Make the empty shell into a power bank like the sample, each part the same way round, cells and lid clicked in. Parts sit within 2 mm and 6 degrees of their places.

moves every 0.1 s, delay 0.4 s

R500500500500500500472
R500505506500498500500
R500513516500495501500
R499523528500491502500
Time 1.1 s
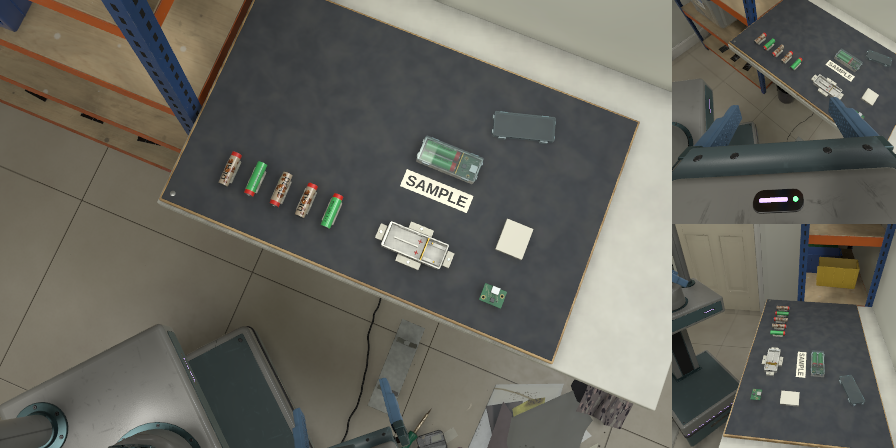C580 R502758240484566573594487533110e431685206

R499530537499488502500
R499533541499487502500
R499534543499487501500
R499535542499487502500
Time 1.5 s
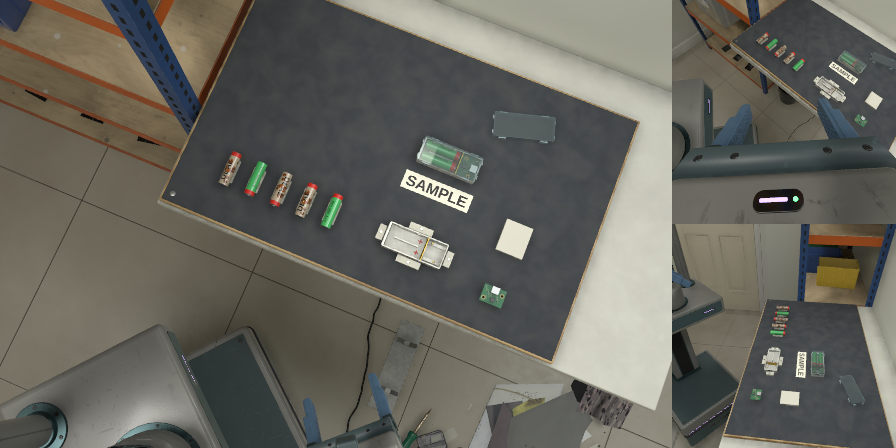C580 R502762244480566572592488537082e433685206

R499535542499486502500
R500535542499487502500
R499534542499487501500
R499534542499487501500
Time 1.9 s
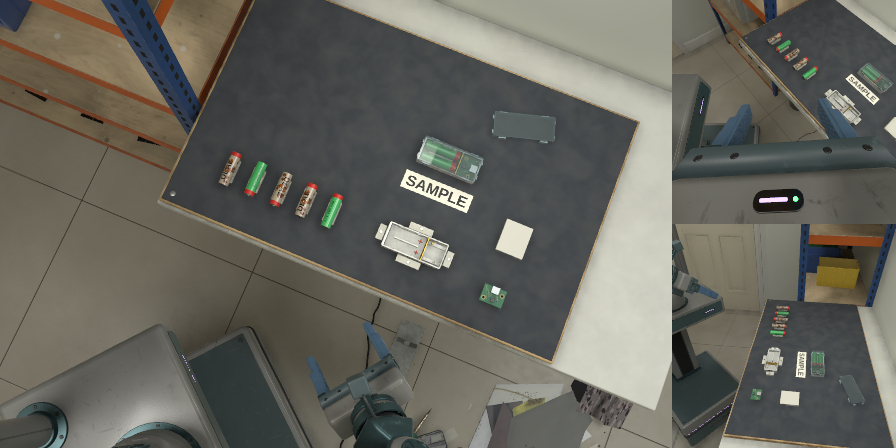C580 R501775261466567566584490553082e447687209

R499535542499486501500
R500535542499487502500
R499534542499487501500
R499534542499487501500
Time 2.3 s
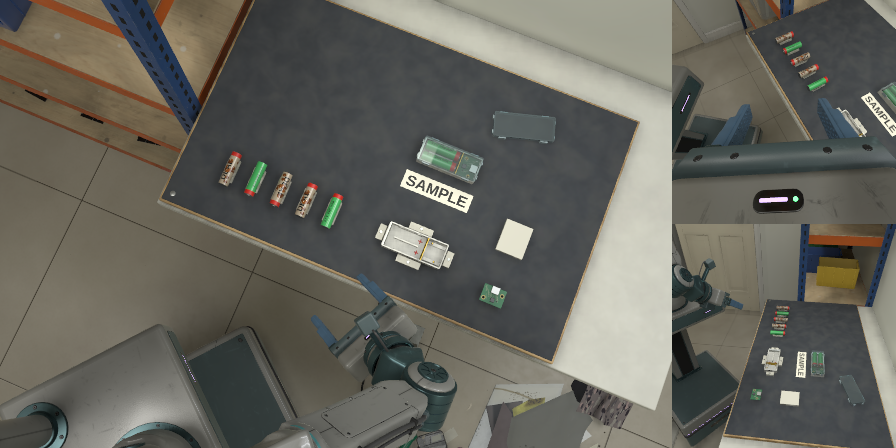C580 R501787276453566559574494566082e464692216

R499534542498487501500
R500532539498488501500
R500528535499489501500
R499522527500492500500
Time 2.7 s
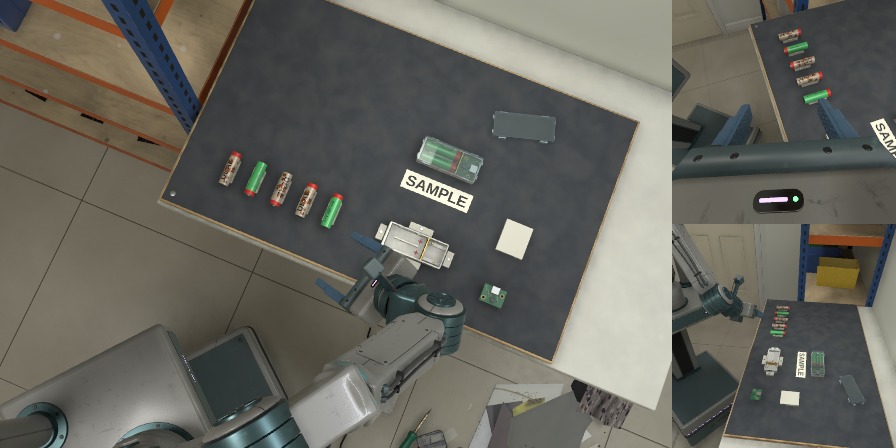C580 R500803295441566546559496581082e480703228

R500517520499494500500
R500511513499496500500
R500506508
R500503504
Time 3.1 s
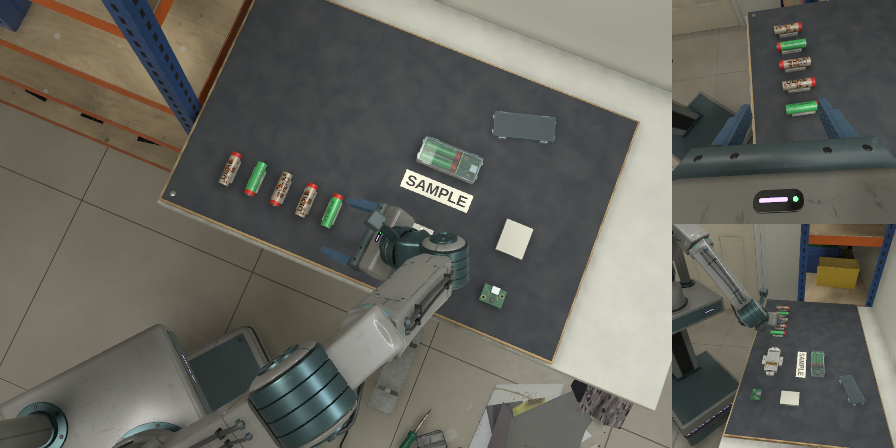C580 R500814308433566535546499589082e491718242

hold
hold
hold
hold
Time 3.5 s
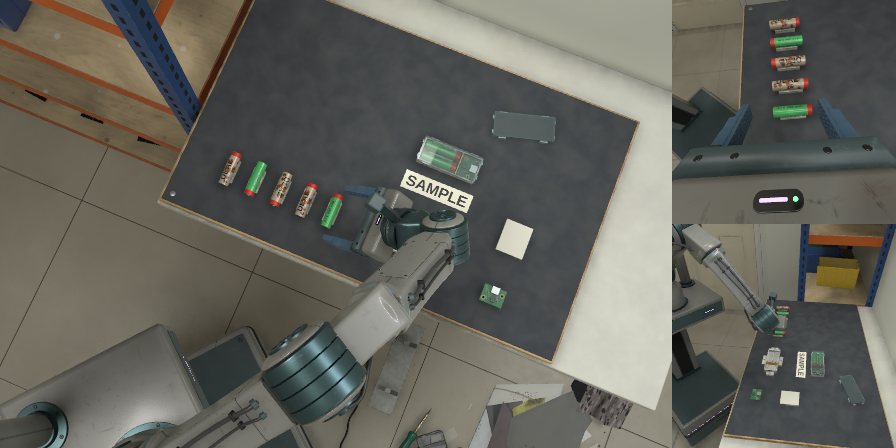C580 R500820315431566530540500592082e493725248

R497500503500499500500
R494500507
R492503510
R492506509501500500496
R494512506
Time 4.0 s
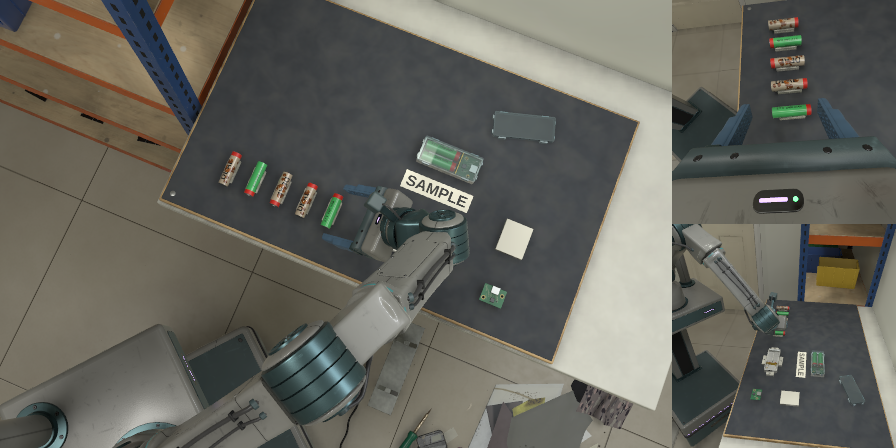C580 R500820315431566530540500592082e494725248

R497516504500500500496
R499518502
R500517501
R500514500
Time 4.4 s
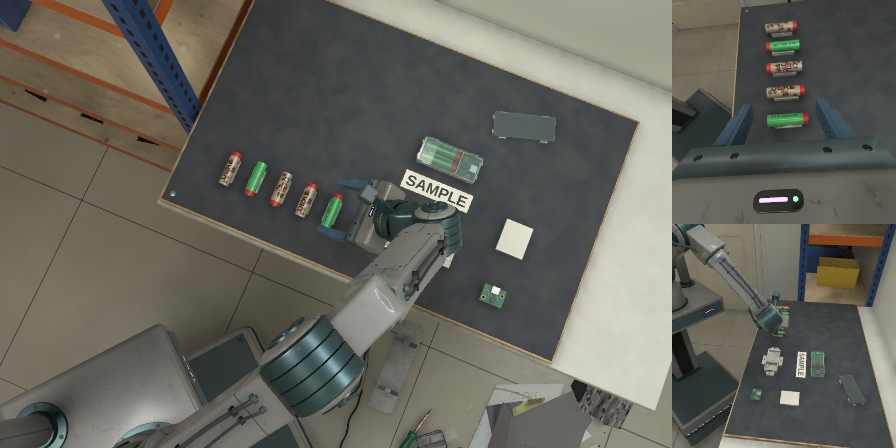C580 R497821319431566530539500592078e493726250

R500509500
R500505500
hold
hold
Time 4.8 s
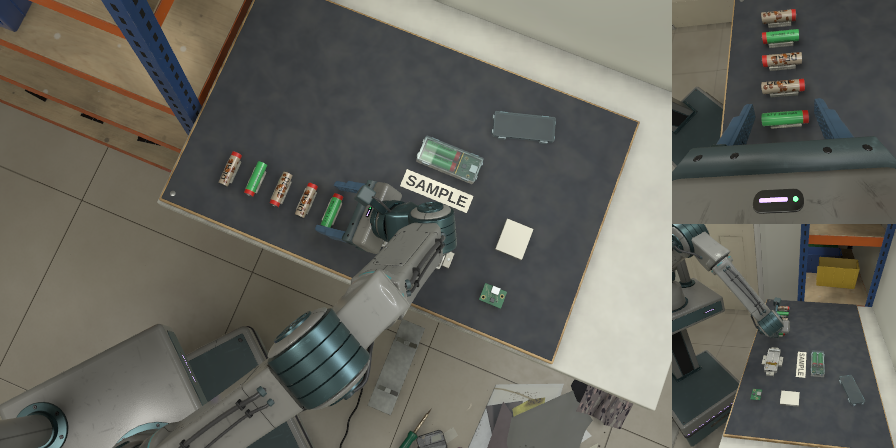C580 R496828319431566529539500592074e495730252

R500500500500500500479
hold
hold
hold
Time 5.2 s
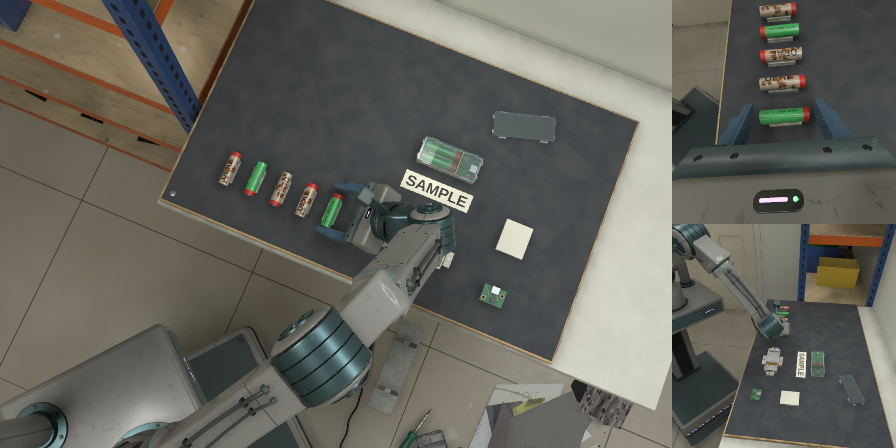C580 R496830319431566529539500592074e496731252

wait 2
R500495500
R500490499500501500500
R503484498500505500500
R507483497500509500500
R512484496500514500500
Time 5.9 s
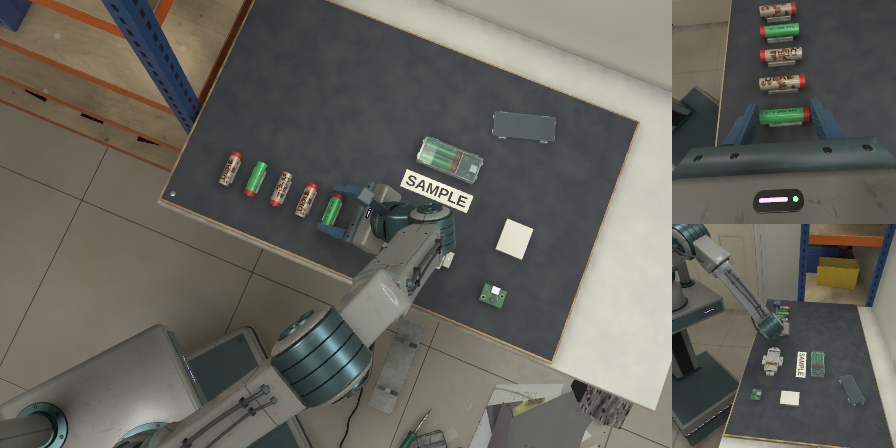C580 R496830319431566529539500592064e496731252

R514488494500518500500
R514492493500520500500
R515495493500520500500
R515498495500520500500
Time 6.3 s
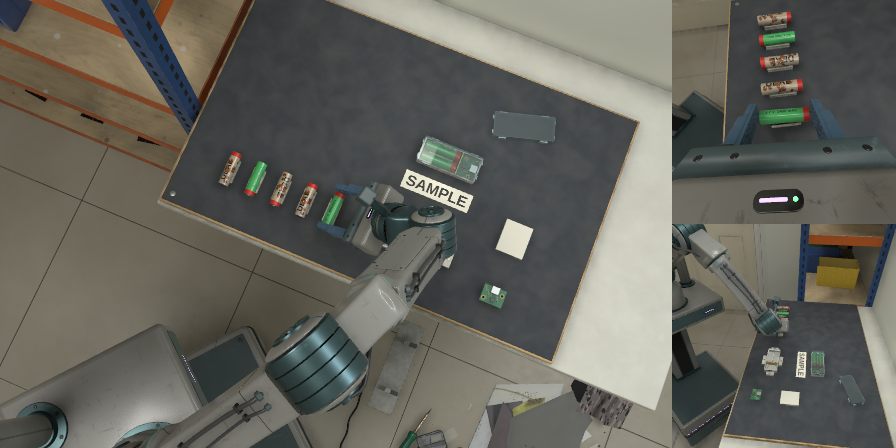C580 R497826319432566532543500590064e494727250

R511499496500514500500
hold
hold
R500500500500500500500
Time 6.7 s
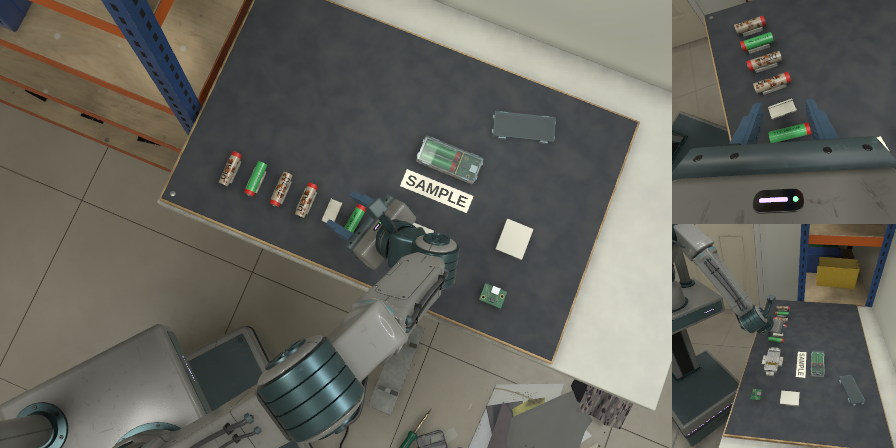C580 R503821317443566550566500575053e493720243

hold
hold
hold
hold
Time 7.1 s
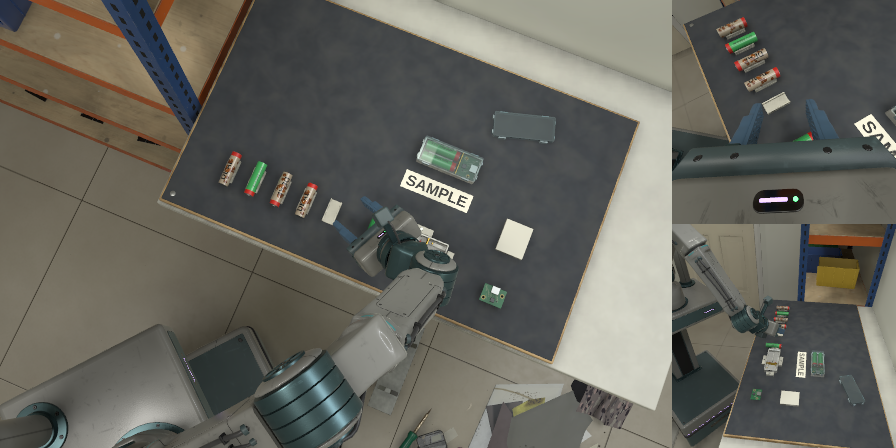C580 R506821316450566556575500566053e492718240

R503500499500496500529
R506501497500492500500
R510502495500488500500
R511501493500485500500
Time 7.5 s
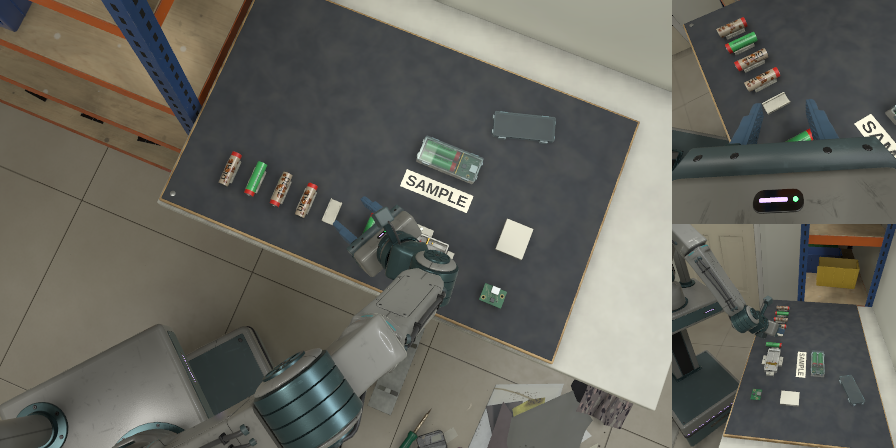C580 R506821316450566556575500566053e492718240

R512503492500484500500
R512504492500484500500
R511505493500486500500
R509505494500488500500
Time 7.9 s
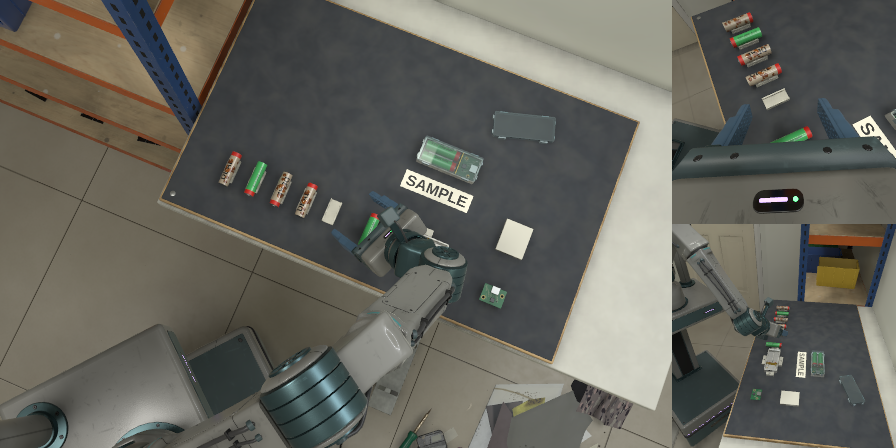C580 R508821315445566551568500573082e494721241

R507505495500491501500
R505505497500493501500
R503504498500495500500
R502503499
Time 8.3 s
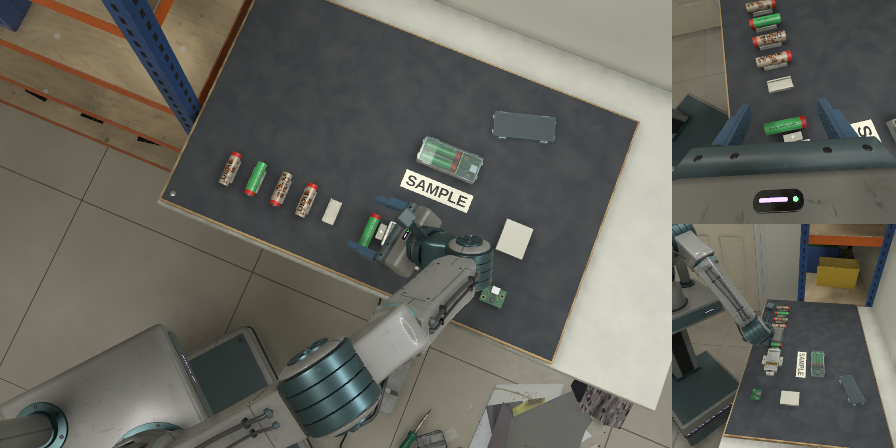C580 R512822312436566540553500585082e499728244

hold
hold
hold
hold
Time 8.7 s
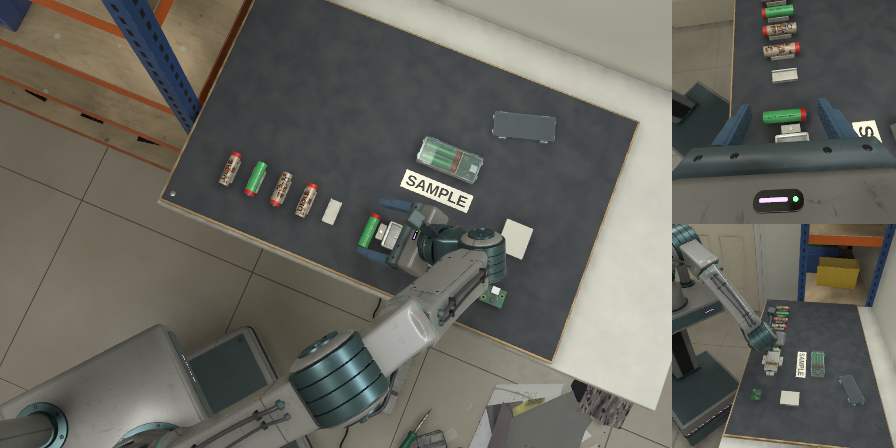C580 R515824310431565532542500591082e501734246

R497504501501500500496
R494509502501500500492
R494512502
R495511502
R497509501
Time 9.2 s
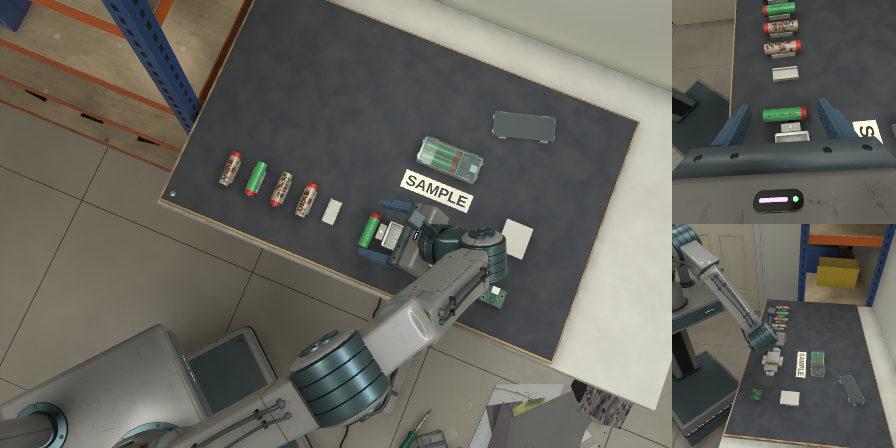C580 R515825310431566531541500591082e501734246

R498506500
R500503500
hold
R500500500500500500479
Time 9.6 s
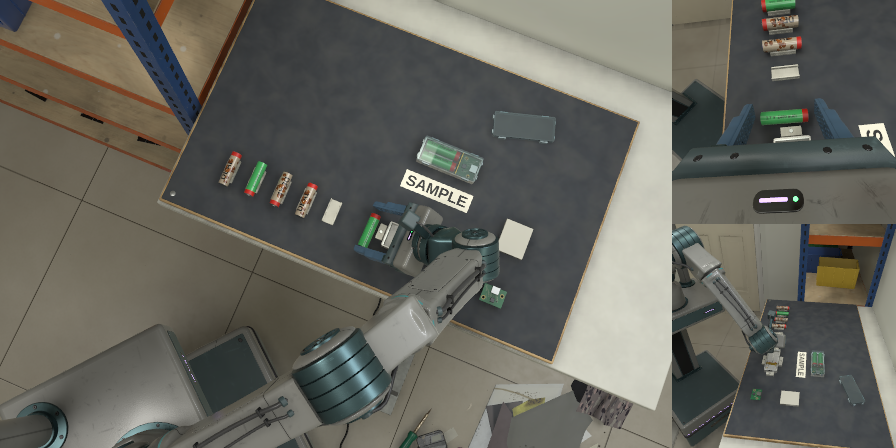C580 R513829311431565531541499591074e502735247

hold
hold
hold
hold
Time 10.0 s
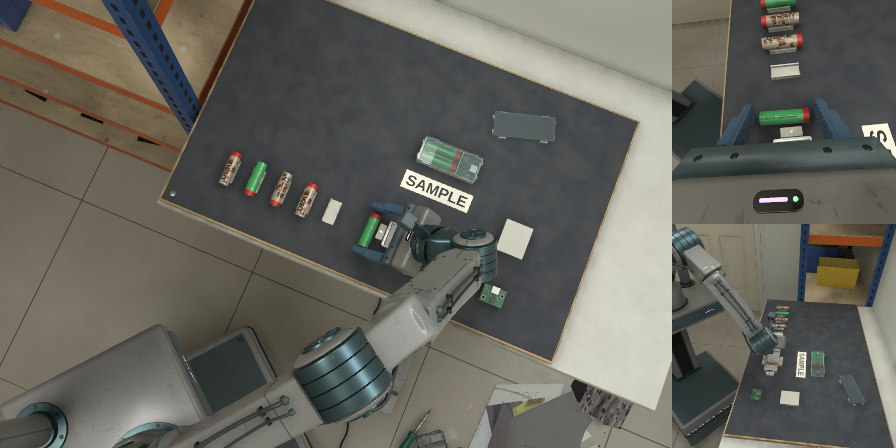C580 R513831311431565531541500591074e502736247

hold
R500491500
R501482500500501500500
R502478499500505500500
R503481498500509500500
R505486498500514500500
R507490498500518500500
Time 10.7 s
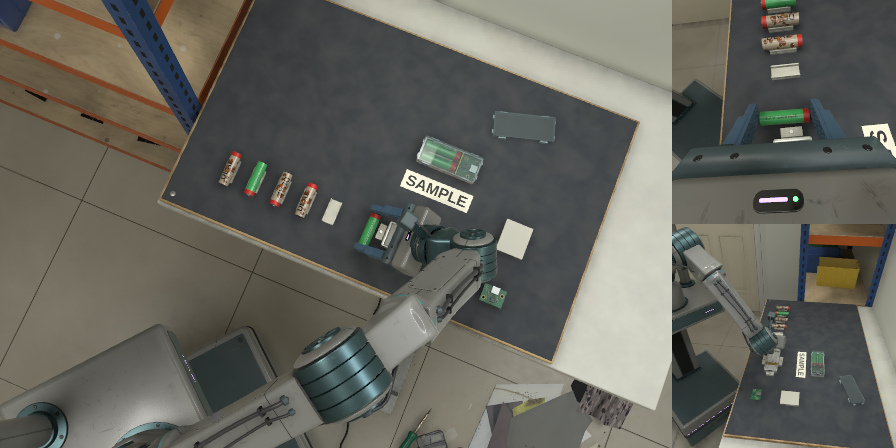C580 R513830311431565531541500591064e502736247

R508495498500520500500
R508499498500520500500
R508500498500519500500
R508500498500519500500
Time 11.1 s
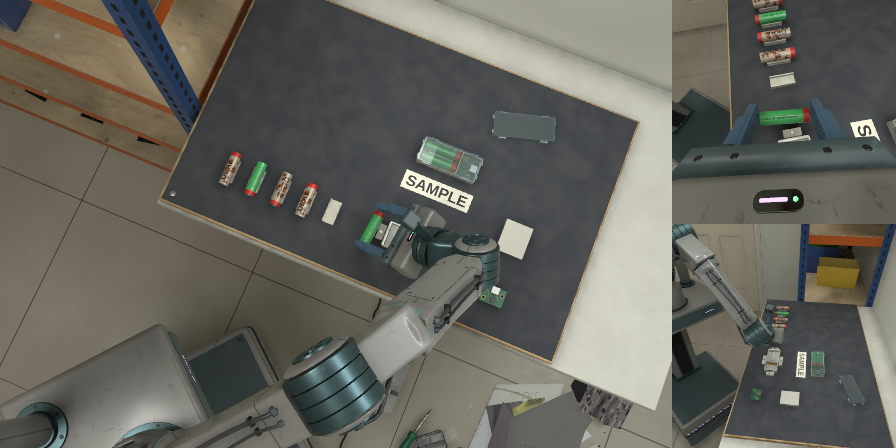C580 R514823311434565537549500587064e499729243

R508499498500519500500
R507500498500520500500
R507500498500520500500
R508500497500520500500
